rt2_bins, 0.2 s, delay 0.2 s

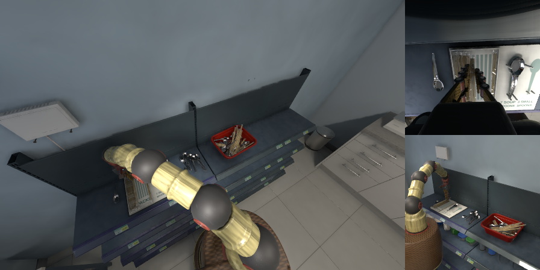R 540 575 70, -1 -1 -100, 28 -96 0, 11. Base. Camera 56 186 956, 65 -14 -75, -20 -98 1

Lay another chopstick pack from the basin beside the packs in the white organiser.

0 128 128 128 128 128 128 255 128 128 128
